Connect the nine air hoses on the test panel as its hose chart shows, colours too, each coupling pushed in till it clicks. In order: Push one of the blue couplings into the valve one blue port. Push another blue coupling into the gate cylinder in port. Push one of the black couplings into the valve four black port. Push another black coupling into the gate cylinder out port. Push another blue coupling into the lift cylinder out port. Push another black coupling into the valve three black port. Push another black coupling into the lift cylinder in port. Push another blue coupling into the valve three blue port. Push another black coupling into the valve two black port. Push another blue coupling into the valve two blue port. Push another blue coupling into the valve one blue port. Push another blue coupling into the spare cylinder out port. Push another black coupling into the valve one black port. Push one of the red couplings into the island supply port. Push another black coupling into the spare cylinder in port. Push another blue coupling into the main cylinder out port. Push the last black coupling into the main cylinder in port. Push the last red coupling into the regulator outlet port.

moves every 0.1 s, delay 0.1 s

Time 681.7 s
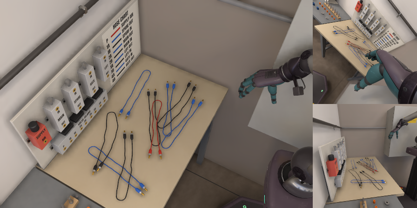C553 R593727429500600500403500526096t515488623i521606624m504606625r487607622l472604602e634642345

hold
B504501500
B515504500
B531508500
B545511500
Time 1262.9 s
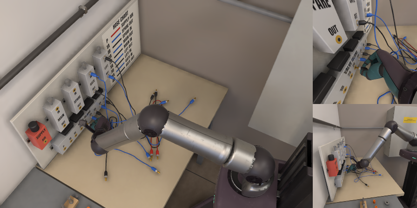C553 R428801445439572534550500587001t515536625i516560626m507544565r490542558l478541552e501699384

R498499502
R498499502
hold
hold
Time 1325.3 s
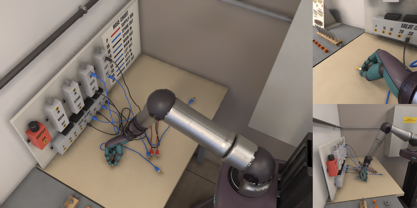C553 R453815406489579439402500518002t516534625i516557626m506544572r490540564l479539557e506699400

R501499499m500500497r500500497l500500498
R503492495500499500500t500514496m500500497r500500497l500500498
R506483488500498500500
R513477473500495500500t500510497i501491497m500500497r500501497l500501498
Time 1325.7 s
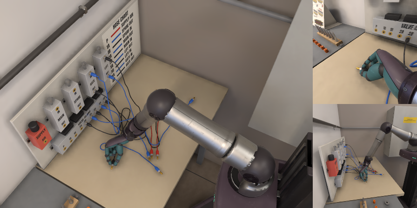C553 R453814406489579439402500518002t516534624i516557626m506544568r490540560l479540554e506699399

R521476459500493500500t500507498i501494498m500500497l500501498
R528482448500490500500r500501499
R533489443500489500500t501508498r499502500
R536497441500489500500t501509497i501492497
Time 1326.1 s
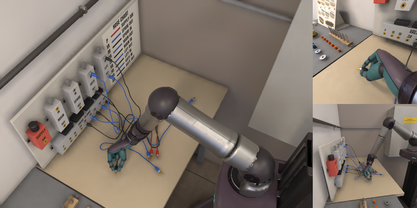C553 R459808394494579439401500510002t515534624i516558626m506544565r490541558l479541552e508690395

R538503442500489500500t502510497i502490497m500501499r500501499
R536508446500490500500t501509498i501492498r500501499
R533513452500491500500t501507498i501493498
R525516465m500500501r500500501l500500501
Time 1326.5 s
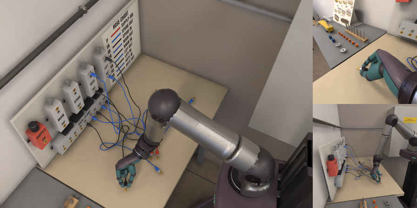C553 R471809377500579439400500499002t515534624i516558626m506545564r490543557l478541552e508686389

R517518477499496500500i501493498
R510513488m500499502
R505508494
hold
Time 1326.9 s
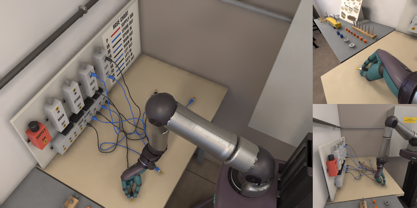C553 R476814369503579438400500495002t515534624i516558626m507544565r490542558l478541553e506689388

hold
hold
Rt501505499i501495498
Rt500502500i500498500
R501500500t500499500i500501500
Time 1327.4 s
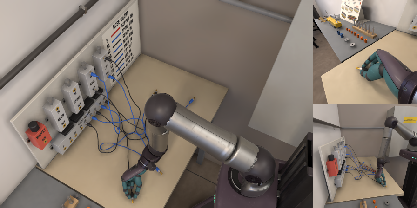C553 R476814369503578438400500495002t516534624i516558626m507544566r490542558l478541553e505690388

Rt500497500i500503500
Rt500495499i499505499
Rt500493499i499508499m500499503r500498503l501499502
Rt500497500i499506500m500499505r500498504l500499504
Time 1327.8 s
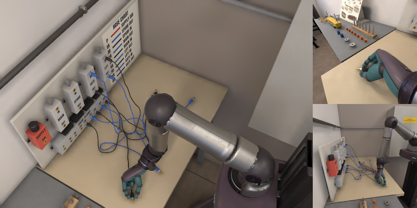C553 R476814369503578438400500495007t515531624i516561626m507544566r490542558l478541553e505690388

Ri500503500m500500505r500499503
Rm500500505r500500502l500500503
Ri500499500m500500502r500500502
Rm500500502r500500502l500500502
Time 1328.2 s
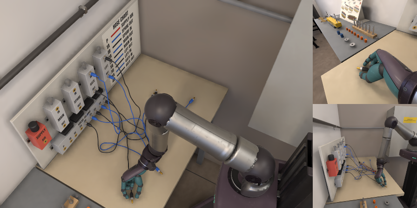C553 R476814369503578438400500495012t515528624i515567625m507543573r490541562l478540557e505690388

Rr500500502
Rr500500502
Rr500500502l501500501
hold
Rl501499501
hold
R501498501
R502490503501500500500
R503480507501499500500e507483494
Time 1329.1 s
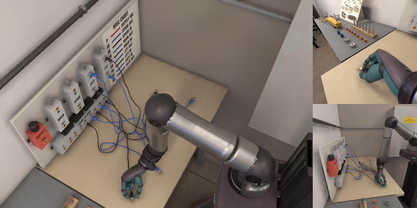C553 R476814369503578438400500495012t515528624i515566626m507543574r490540566l479539560e505690388

R507471520501497500500
R511469535501495500500
R514473550501493500500
R517481559502492500500
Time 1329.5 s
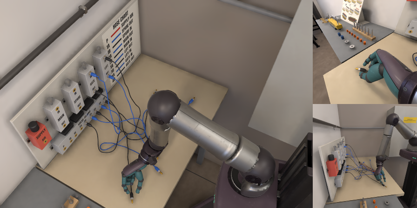C553 R477808373504579439400500492012t515528624i515566626m507543574r490540566l479539560e508684388

R519488564501492500500
R520494565501492500500
R520498566501491500500
R519501565501491500500
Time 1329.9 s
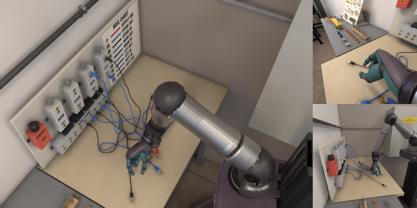C553 R482803392509580441401500484012t515528624i515566626m507543574r490540566l479539560e512684395

R517504561501491500500
R515507555501491500500
R511511542500493500500
R507513529500495500500
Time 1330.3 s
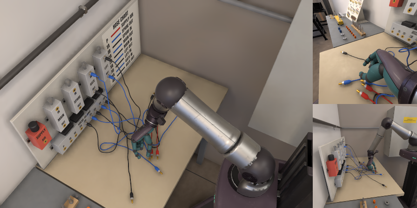C553 R487804411514581443403500475012t515528624i515566626m507543574r490540566l479539560e513690404

R504511516500497500500
hold
hold
hold
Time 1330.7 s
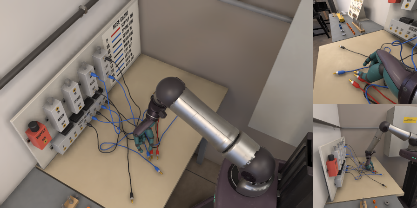C553 R489807419517581444404500471012t515528624i515566626m507543574r490540566l479539560e513696409

hold
R500502503500501500500t500501500i500498500
R499505506500502500500t500506499i501494499r500500499l500500499
R499509510500504500500t500501500i500499500r500499500l500500499
R499512511500505500500t500505499i500495499r500500499
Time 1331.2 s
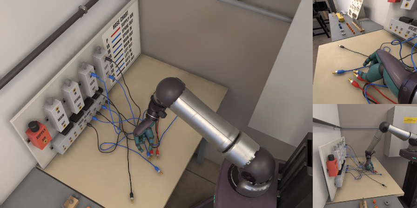C553 R489808420517581444404500471009t515529624i515564625m507543574r490540566l479539560e513697410

R500514510500505500500t500499500i500501500r500500501l500500501
R500514508500505500500
R500512505
R500509502
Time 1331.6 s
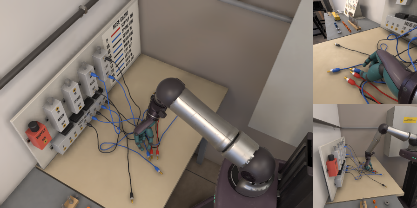C553 R488812423514581443403500476007t515531624i516562625m507543574r490540566l479539560e514701413

R501505497
R501503492
R501501489
R501500487
